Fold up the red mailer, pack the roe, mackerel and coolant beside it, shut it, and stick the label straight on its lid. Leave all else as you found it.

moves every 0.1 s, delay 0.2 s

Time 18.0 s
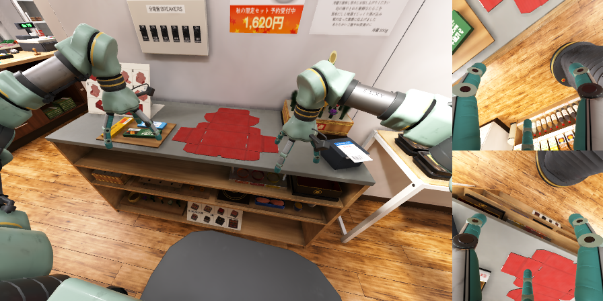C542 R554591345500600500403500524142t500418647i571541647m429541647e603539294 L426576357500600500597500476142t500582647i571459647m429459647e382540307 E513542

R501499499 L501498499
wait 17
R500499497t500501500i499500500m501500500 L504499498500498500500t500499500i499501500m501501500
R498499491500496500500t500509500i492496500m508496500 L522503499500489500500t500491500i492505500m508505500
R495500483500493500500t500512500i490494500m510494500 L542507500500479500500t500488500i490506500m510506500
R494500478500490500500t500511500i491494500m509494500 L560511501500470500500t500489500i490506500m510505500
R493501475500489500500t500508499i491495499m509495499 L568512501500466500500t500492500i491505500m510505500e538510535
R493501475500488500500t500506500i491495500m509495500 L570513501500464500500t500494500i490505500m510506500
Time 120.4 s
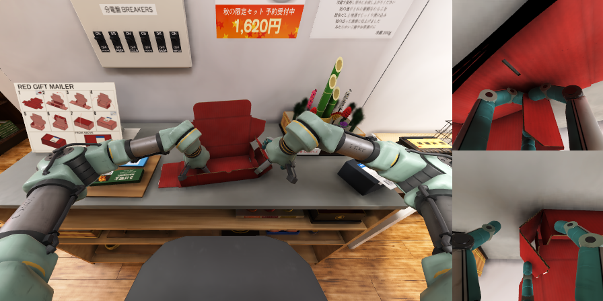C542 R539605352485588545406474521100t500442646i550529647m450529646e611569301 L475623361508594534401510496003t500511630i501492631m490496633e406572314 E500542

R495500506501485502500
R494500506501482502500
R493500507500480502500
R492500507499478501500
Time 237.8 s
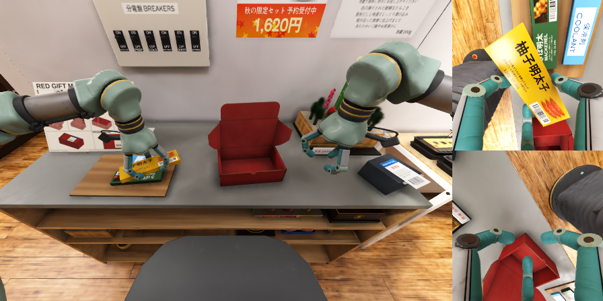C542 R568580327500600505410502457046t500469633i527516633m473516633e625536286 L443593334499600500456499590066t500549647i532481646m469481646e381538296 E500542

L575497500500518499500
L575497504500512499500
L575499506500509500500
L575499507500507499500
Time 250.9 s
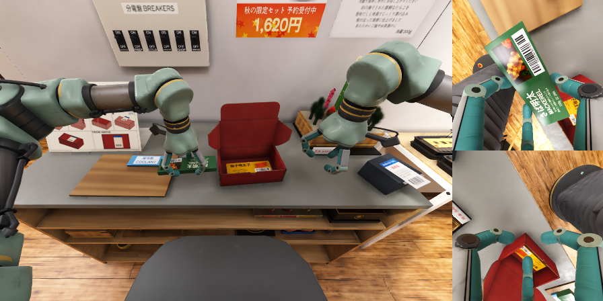C542 R568580327499600505410502457046t500469633i527516633m473516633e625536286 L473592333499600500491500600065t500550647i531482646m469482646e403534312 E500542

L574499509
L572499511
L572500518
L571503530t500483497i493511497m507510497
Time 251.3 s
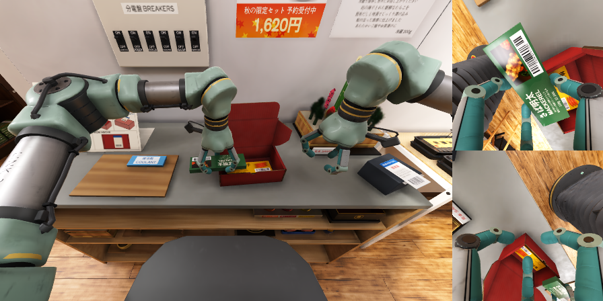C542 R568580327499600505410501457046t500469633i527516633m473516633e625536285 L496592336499600499491500600063t500548646i528479645m472479645e425534320 E500542

L562510538
L545520541
L525523533i493512497m506511497
L510517521
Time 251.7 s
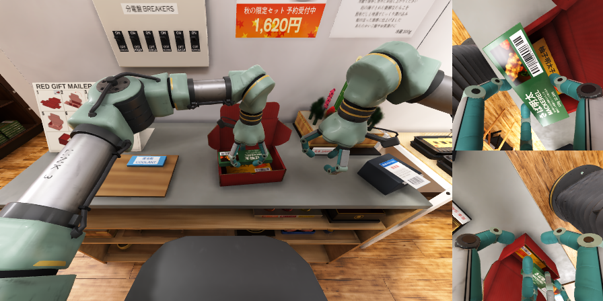C542 R568580327499600505410501457046t500469633i527516633m473516633e624536286 L520595346499600499491501600062t500548646i528479645m472479645e454536322 E500542

hold
hold
Li494513497m506512498
hold
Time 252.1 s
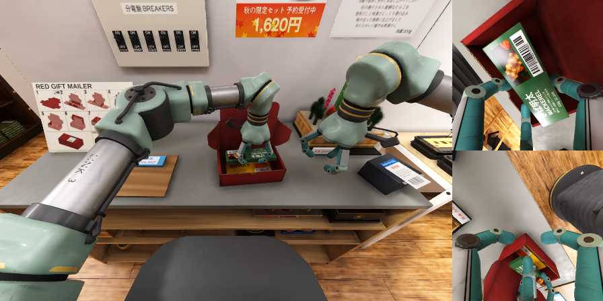C542 R568580327499600505410502457046t500469633i527516633m473516633e624536286 L523600351499600500491500600062t500548646i528479645m472479645e459539321 E500542

hold
hold
L497499499
hold
hold
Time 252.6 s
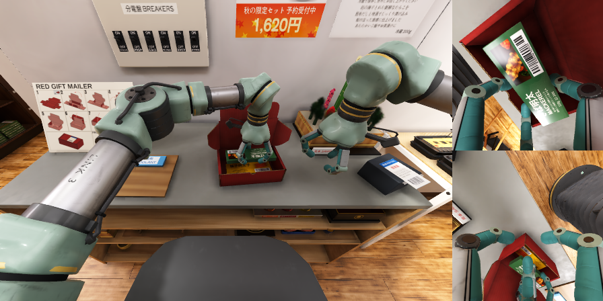C542 R568580327499600505410501457046t500469633i527516633m473516633e624536286 L523600352500600500491500600062t500548646i528480645m472480645e459539321 E500542

L498498499t500482497i495513497m504512497
hold
hold
L499509499
L500520499
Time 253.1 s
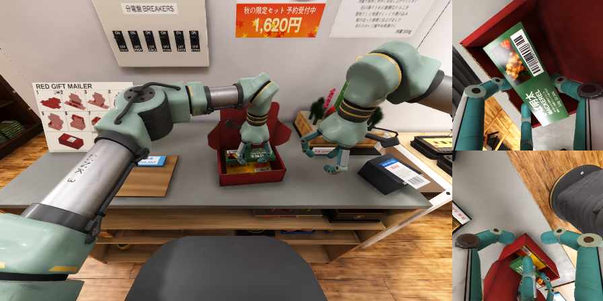C542 R568580327499600505410501457046t500469633i527516633m473516633e624536286 L522600352500600500491500600062t500548646i528480645m472480645e458539322 E500542

L500530498
L501532498
L500528498
L500522498
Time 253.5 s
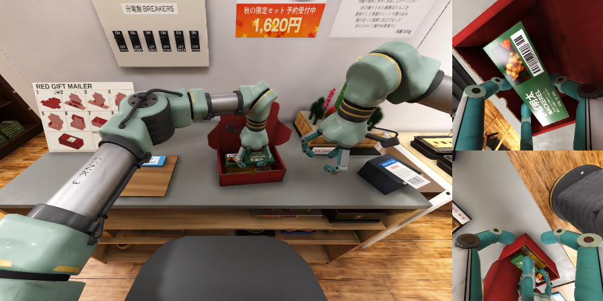C542 R568580327499600505410501457046t500469633i527516633m473516633e624536286 L523608352500600500491500600062t500549646i529480645m472480645e459544322 E500542

L499516499i496513498m503512498
L499510499
L499506499
Li491508497m508508497
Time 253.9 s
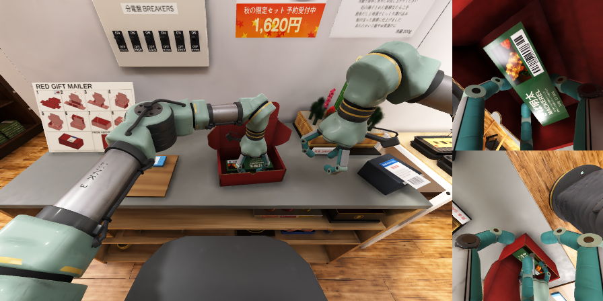C542 R568580327499600505410501457046t500469633i527516633m473516633e624536286 L523614352500600500491500600063t500549646i529480645m472480645e459548322 E500542

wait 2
Lt500487498i494507498m506507498
Lt500496499i498503499m502503499
Lt500501500i501500501m499500501
Lt500503500i502500501m498500501
